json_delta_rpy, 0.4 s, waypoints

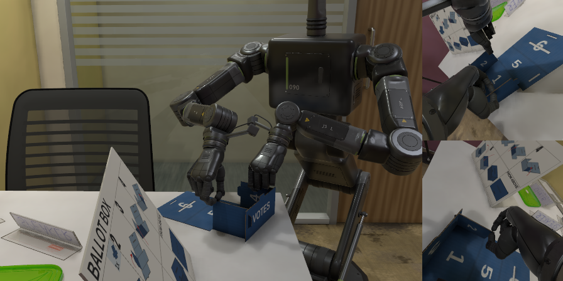R 594 -29 69, -1 15 -99, 100 6 0, 0, tips 18 34 106, 19 54 105, 6 45 63, -10 43 56, -22 42 51. L 449 19 61, 0 -4 -100, -100 6 0, 0, tips 17 -33 107, 20 -47 105, 6 -45 63, -10 -41 56, -22 -41 52. Base. Camera 1323 461 483, -79 -54 -27, -56 83 0

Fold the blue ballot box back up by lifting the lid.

{"right": {"position": {"x": -15.8, "y": -40.4, "z": 23.2}, "rotation": {"roll": -2.7, "pitch": -1.3, "yaw": 5.6}, "grip": 0.28, "thumb": {"thumb_x": -2.7, "thumb_y": -17.3, "thumb_z": 1.9}, "index": {"index_x": -3.5, "index_y": 22.0, "index_z": 2.2}, "middle": {"middle_x": 0.0, "middle_y": -1.3, "middle_z": 9.8}, "ring": {"ring_x": 0.1, "ring_y": -2.0, "ring_z": 7.9}, "little": {"little_x": -0.2, "little_y": -1.3, "little_z": 4.8}}, "left": {"position": {"x": -0.5, "y": 0.5, "z": -9.9}, "rotation": {"roll": 0.3, "pitch": 0.3, "yaw": -0.2}, "thumb": {"thumb_x": 1.9, "thumb_y": -13.0, "thumb_z": -8.7}, "index": {"index_x": 3.2, "index_y": 14.0, "index_z": -9.8}, "middle": {"middle_x": 0.0, "middle_y": 0.0, "middle_z": -0.1}, "ring": {"ring_x": -1.0, "ring_y": -0.9, "ring_z": -0.8}, "little": {"little_x": 0.0, "little_y": -0.9, "little_z": -0.9}}, "base": {"forward": 0.0, "left": -0.1, "turn_left": 0.0}}
